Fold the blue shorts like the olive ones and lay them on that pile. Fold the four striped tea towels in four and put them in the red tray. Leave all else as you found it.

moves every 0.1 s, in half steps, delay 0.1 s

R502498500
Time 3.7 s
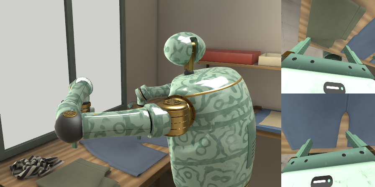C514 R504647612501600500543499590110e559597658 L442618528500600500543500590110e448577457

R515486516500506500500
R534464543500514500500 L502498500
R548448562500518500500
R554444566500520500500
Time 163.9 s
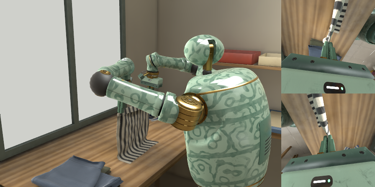C514 R512610645491599507417489555003e581570672 L475609589490599506583512445002e465557515

R461540525498500498500 L461542525498500496500
R461540523498500496500 L463542523498500496500
R461540523498500496500 L463542523498500496500
R463538523498500496500 L465538523498500496500
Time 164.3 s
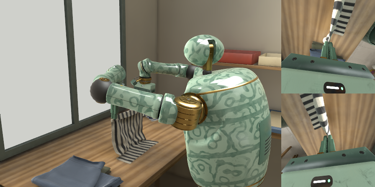C514 R503620650494600504417493555003e574576670 L467618595494600504583507445002e464565520

R479522515 L479522515
R494506504 L494508504
hold
hold
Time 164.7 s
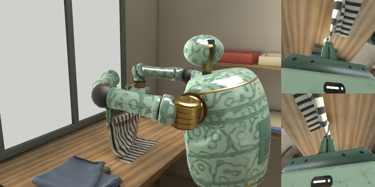C514 R498625653496600503417495555003e570580668 L462624598496600503583505445002e465570524

R500500500
hold
hold
hold
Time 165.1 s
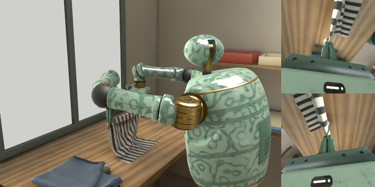C514 R498625653496600503417495555003e570580668 L462624598496600503583505445002e465570524

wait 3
R502494498 L502494498
R508478496500500502500 L506474496502500502500
R514460492502500504500 L512452492502500504500
R518452489504500506500 L516440489504500506500
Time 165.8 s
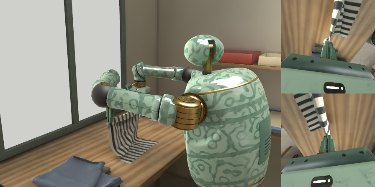C514 R499623653495600503417494555003e571579668 L462622598495600503583506445002e464569523

R516452489504500506500 L518440489504500506500
R516452489504500504500 L516440489502500504500
R516450489502500504500 L514440490502500504500
R516450489502500506500 L516440489504500506500
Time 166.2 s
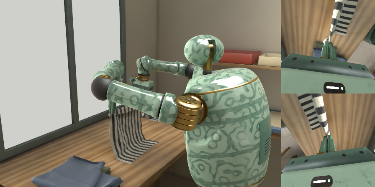C514 R502613651491599506417489555003e574573670 L465609595491599506583511445002e465561520

R516454489504500506500 L516442491
R512472494 L510464494500500504500
R504488498 L504486498500500502500
hold
